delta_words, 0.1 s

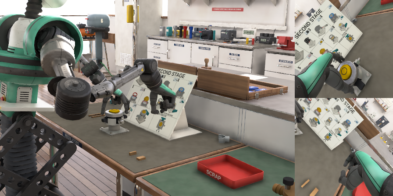R 51 387 1377, 0 100 -2, 65 2 76, 5, tips 17 32 106, 18 62 108, 7 43 74, -10 40 66, -21 39 59. L -143 453 1662, 0 100 1, -97 0 -23, 92, tips 14 7 124, 23 -100 125, 6 -100 125, -10 -40 66, -21 -39 59. Base. Camera 545, 0 23 97, 100 -1 0

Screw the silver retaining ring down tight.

R down 1 open 1t500500500i500500500m500500500r500500499l500500500 L left 1 down 1 near 1 tipaway 1 ccw 30 close 1t500500500i500500500m500500500r500500500l500499499 B500500500
